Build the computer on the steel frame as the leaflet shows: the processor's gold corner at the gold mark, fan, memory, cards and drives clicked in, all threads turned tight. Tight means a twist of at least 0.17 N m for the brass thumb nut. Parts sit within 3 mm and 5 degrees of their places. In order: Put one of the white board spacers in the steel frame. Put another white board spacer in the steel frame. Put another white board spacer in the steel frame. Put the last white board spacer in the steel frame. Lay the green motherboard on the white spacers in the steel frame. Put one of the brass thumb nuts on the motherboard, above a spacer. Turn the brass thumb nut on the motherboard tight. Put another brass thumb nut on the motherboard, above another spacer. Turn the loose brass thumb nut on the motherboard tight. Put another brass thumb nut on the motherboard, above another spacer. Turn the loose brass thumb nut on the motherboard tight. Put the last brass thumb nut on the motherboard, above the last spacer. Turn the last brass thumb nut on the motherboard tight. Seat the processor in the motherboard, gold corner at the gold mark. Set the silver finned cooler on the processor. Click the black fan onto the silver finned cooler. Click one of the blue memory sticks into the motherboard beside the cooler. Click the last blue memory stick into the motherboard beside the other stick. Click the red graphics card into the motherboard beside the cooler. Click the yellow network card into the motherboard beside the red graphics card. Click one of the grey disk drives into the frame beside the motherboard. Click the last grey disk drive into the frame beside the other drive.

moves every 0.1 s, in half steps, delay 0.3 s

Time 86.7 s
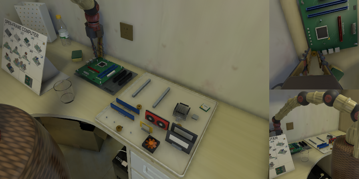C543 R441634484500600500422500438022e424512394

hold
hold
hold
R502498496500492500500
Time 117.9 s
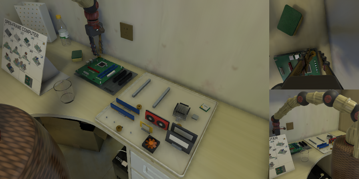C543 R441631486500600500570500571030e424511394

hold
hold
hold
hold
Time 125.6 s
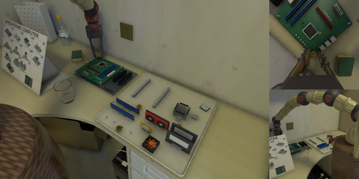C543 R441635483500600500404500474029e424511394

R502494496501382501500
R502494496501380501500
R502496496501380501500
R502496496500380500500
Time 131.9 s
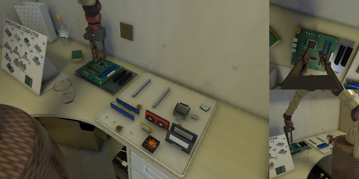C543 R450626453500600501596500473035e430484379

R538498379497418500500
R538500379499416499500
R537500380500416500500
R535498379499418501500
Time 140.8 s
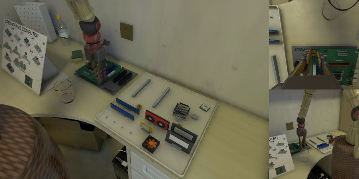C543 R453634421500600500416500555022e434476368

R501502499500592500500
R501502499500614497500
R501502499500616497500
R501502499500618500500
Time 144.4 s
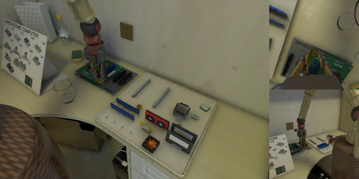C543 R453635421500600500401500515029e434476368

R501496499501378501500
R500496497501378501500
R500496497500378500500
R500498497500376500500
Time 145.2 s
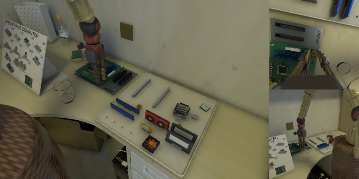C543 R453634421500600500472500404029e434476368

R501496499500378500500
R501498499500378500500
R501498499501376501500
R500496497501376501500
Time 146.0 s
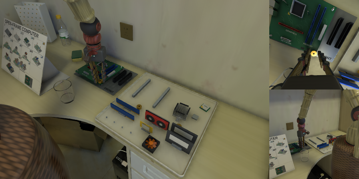C543 R453634421500600500600500503029e434476368

R500498497501376501500
R500496497500376500500
R500496497500378500500
R499496499500378500500
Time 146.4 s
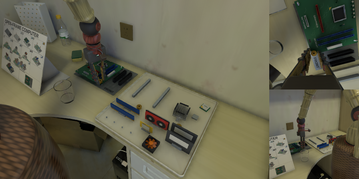C543 R453634421500600500569500572029e434476368

R500496497501378501492
R500498497501378501500
R500498497501386501500
R500498497500426500500
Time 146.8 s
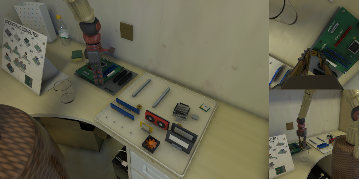C543 R453634421500600500477500597029e434476368

R501496499500470500500
hold
hold
hold
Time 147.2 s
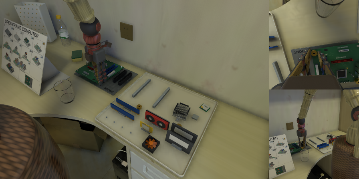C543 R453634421500600500424500565028e434476368

R500496497500502500497
hold
hold
hold
hold
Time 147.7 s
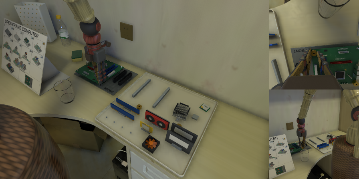C543 R453634421500600500422500563023e434476368

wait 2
R502496496500548500500
R502496496500598500500
R502496496499622499500
R500496497499624499500
R500496497499624499500
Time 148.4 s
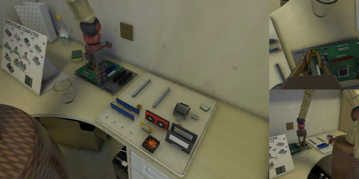C543 R453634421500600500438500579022e434476368

R500496497499622499500
R502496496500622500500
R502496496500622500500
R500496497500624500500
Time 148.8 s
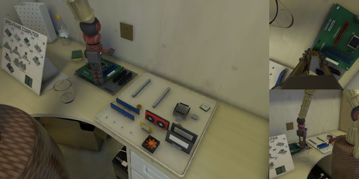C543 R453634421500600500522500598022e434476368

R500496497499624499500
R500496497499622499500
R500496497500622500500
R500496497500624500500
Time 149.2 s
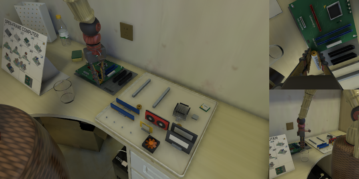C543 R453634421500600501589500545022e434476368

R500496497500624500500
R500496497500622500500
R500496497500622500500
R500496497500622500500
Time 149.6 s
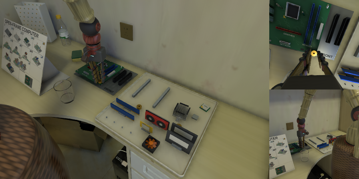C543 R453635421500600500586500449022e434476368

R500496497499624499500
R500496497499624499500
R500496497500622497500
R500496497501622499500
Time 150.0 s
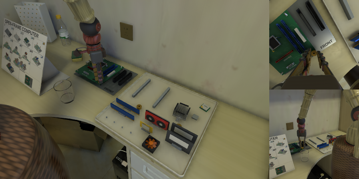C543 R453635421500600500515500401022e434476368

R500496497500622500500
R500496497500624500500
R502496496499624499500
R502496496499622499500
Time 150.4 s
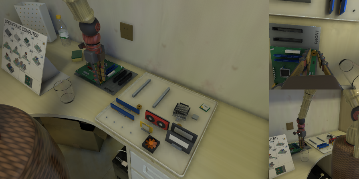C543 R453635421500600500442500419022e433476368

R502496496500614500506
R502496496501574499500
hold
R502496496499504499500
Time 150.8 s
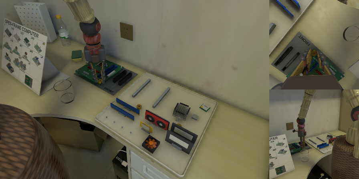C543 R453635421499600500400499503022e434476368

hold
R500498500
R500498500500492500500
R499496499500450500500
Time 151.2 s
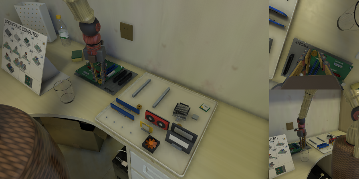C543 R453634421500600500401500515029e434476368

R500494497501406501500
R500494497501382501500
R502496496501378501500
R500498497500378500500
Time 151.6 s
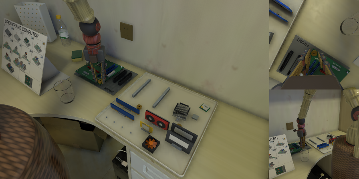C543 R453634421500600500402500482029e433476368

R501498499500378500500
R501496499500378500500
R501496499499378501500
R500496497499376501500
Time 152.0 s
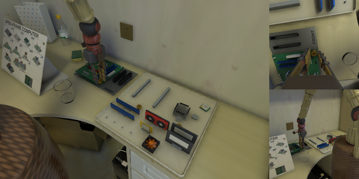C543 R453634421500600500452500412029e433476368

R500496497501376501500
R500496497501378501500
R501498499501378501500
R501498499500378500500
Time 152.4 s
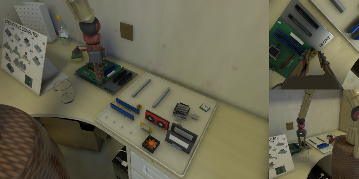C543 R453634421500600500538500407029e433476368

R501498499500378500500
R501496499500376500500
R501496499501376501500
R499496499501378501500
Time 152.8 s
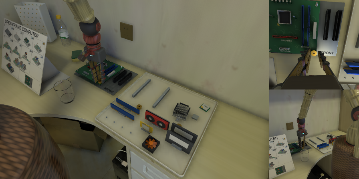C543 R453634421500600500595500470029e433476368

R499496499500378500500
R500496497500378500500
R500498497500378500500
R500498497500378500500
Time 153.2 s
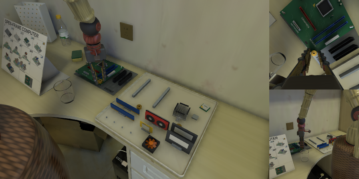C543 R453634421500600500583500555029e434476368

R499498499501376501500
R500496500501376501500
R500496497500378500491
R500496497500378500500
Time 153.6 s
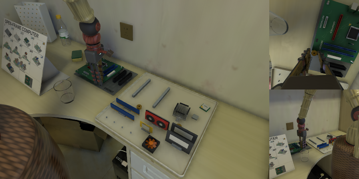C543 R453634421500600500510500599029e434476368

R500498497500386500500
R500498497501426501500
hold
R500496497500496500500
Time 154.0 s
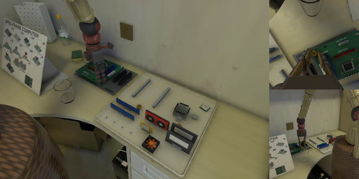C543 R453634421500600500431500572029e433476368

hold
hold
hold
hold
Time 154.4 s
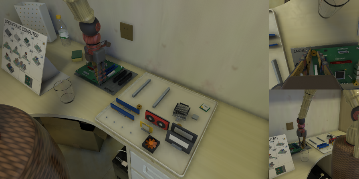C543 R453634421500600500422500563022e433476368

R502496496500548500500
R502496496500598500500
R503496497500622500500
R503496497499624499500
R502496496499626499500
R502498496500626500500
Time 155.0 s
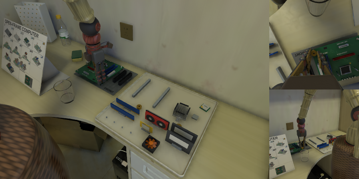C543 R453634421500600500456500590022e434476368

R502498496500624500500
R502498496499624499500
R502498496499624499500
R502498496500624500500
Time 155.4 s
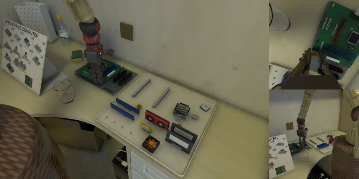C543 R453634421500600500532500595022e434476368

R502498496500622500500
R502498496500622500500
R502498496500622500500
R502498496500624500500
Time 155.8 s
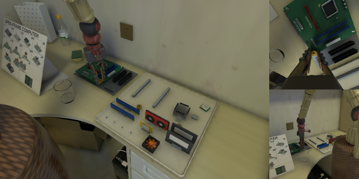C543 R453635421500600500597500524022e434476368

R502498496499624499500
R500498497499622499500
R500498497500622500500
R500498497500622500500
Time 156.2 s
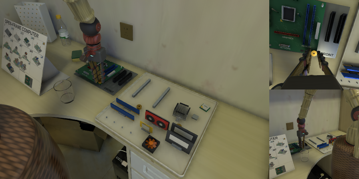C543 R453635421500600500580500440022e434477368

R500498497500622500500
R500498497499622499500
R500498497499624499500
R500498497499624499500
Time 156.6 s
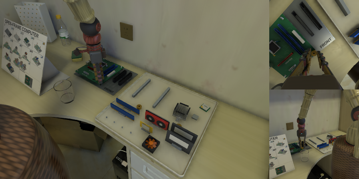C543 R453635421500600500516500401022e434477368

R500498497500622500500
R500498497501622499500
R500498497499622499500
R500498497499614499506
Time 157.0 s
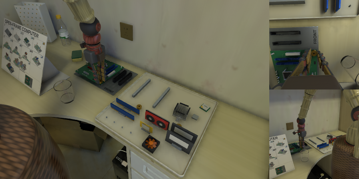C543 R453635421500600500426500433022e434477368

R500498497499574499500
R502498496500530500500
hold
hold
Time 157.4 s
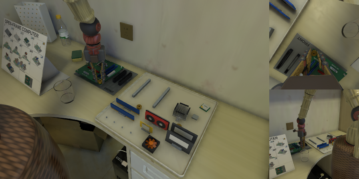C543 R453635421500600500400500509022e434477368

hold
R500496500501492499500
R500494500500450500500
R500494497500406500500
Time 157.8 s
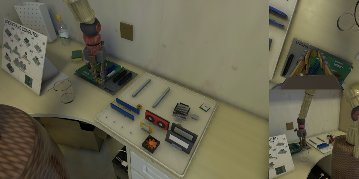C543 R453635421500600500401500515029e434477368

R501496499501384501500
R500498497501380501500
R501496499501380501500
R500496497500380500500
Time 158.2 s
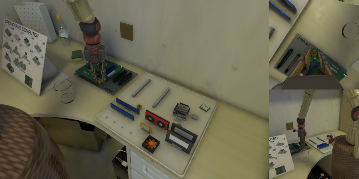C543 R453634421500600500402500481029e434476368

R501496499500380500500
R501498499501378501500
R501498499501378501500
R500498497500380500488
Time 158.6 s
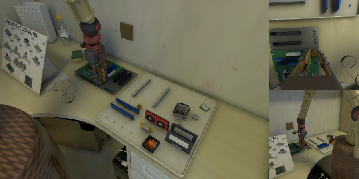C543 R453635421500600500460500408029e433476368

R500496497500380500500
R501496499500388500500
R501498499500428500500
R500498497500472500500
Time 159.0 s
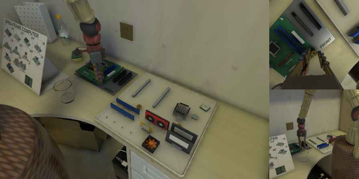C543 R453635421500600500545500411029e434477368

hold
hold
hold
R502498496499500501493
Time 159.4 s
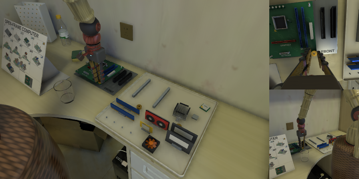C543 R453635421500600500578500438023e434477368

hold
hold
R502498496500540500500
R502498496500578500500
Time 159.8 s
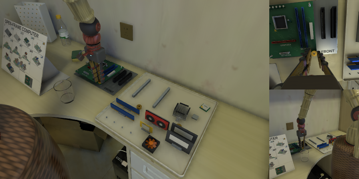C543 R453635421500600500578500438022e434477368

R500498494500598500500
R500498494500600500500
R499498496499598499500
R499498496499598499500
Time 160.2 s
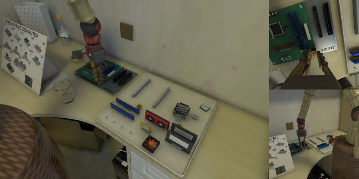C543 R453635421500600500552500415022e434477368

R499498496499598499500
R500498497500596500500
R500498497500580500500
R500498497500564500500
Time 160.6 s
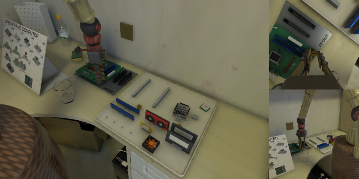C543 R453635421500600500484500401022e434477368

R500498497499554499500
R500498497499550499500
R500498497500532500500
hold
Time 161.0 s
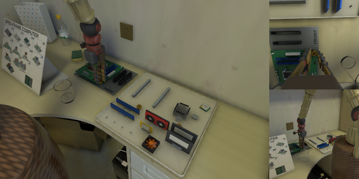C543 R453635421500600500435500424022e434477368

R500498497500504500500
hold
hold
R500498497500502500490
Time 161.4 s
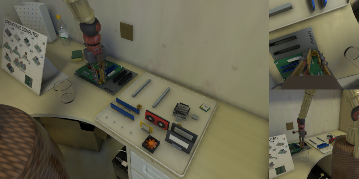C543 R453635421500600500423500437022e434477368

hold
hold
R500498497500512500500
R500498497500520500500
R500498497500518500500
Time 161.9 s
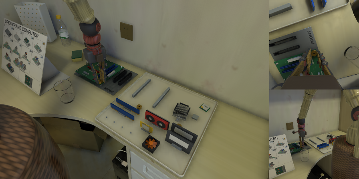C543 R453635421500600500422500437022e434477368

hold
hold
R500498497500502500510
R500498497500502500507
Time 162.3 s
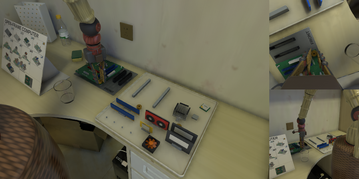C543 R453635421500600500417500445022e434477368

hold
hold
hold
hold
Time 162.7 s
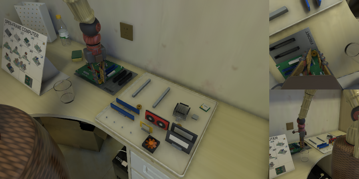C543 R453635421500600500416500445028e434477368

hold
hold
R501496499
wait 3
R500478497
R505460493500496500507
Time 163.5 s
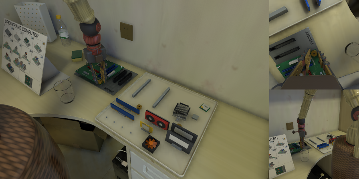C543 R453635421500600500416500445029e434477368

R524450481501484501500
R543454464501472501500
R568470444500456500500
R584486432500442500500
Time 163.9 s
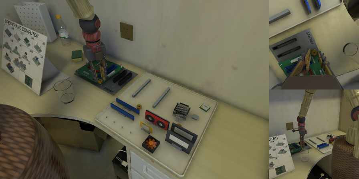C543 R455629419500600500419500441029e434472365

R590494424499430501500
R593494424500422500500
R591494422500420500500
R590494424499420499500
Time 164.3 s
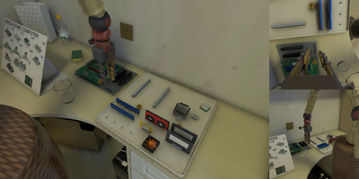C543 R468625408499600501442500419036e440468358

R587494426499424499500
R583498430499430499500
R571508438499444499500
R559520449499456499500
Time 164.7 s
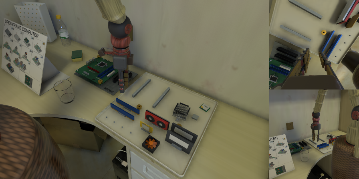C543 R490624391499600500502500400036e454467347

R538532465499468499500
R522540480500478497500
R508538490500488497500
R502528496
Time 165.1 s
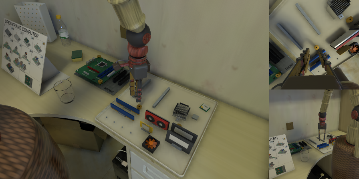C543 R503628380499600500535500406036e463470342

R497512497
R499502499
hold
hold
